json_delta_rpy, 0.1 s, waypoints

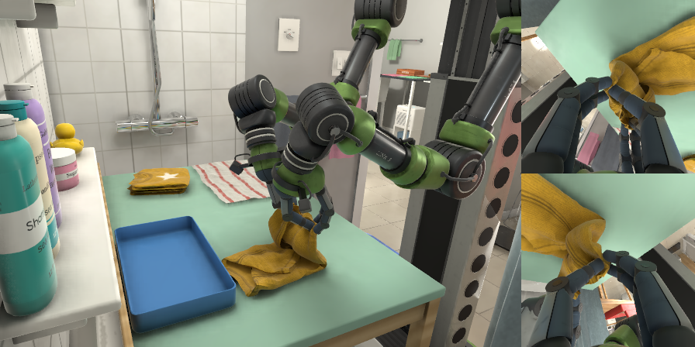R 531 75 912, -45 1 -89, -54 -80 26, 0, tips 0 -13 143, 12 1 146, -12 2 146. L 528 175 912, -43 -9 -90, 79 -51 -33, 0, tips 0 9 144, 12 -3 146, -12 -4 147. Base. Camera 895 693 1238, -41 -85 -34, -91 42 3

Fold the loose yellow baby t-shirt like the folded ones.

{"right": {"position": {"x": 26.1, "y": 0.6, "z": -16.2}, "rotation": {"roll": -0.3, "pitch": 4.4, "yaw": 0.0}, "thumb": {"thumb_x": 0.0, "thumb_y": 27.7, "thumb_z": -15.6}, "index": {"index_x": 0.0, "index_y": -22.2, "index_z": -13.4}, "middle": {"middle_x": 0.0, "middle_y": -23.8, "middle_z": -14.6}}, "left": {"position": {"x": 28.1, "y": 4.1, "z": -16.5}, "rotation": {"roll": -0.3, "pitch": 4.4, "yaw": 0.0}, "thumb": {"thumb_x": 0.0, "thumb_y": -29.4, "thumb_z": -18.6}, "index": {"index_x": 0.0, "index_y": 22.9, "index_z": -13.5}, "middle": {"middle_x": 0.0, "middle_y": 24.8, "middle_z": -15.0}}, "base": {"forward": 0.2, "left": 0.0, "turn_left": 0.0}}
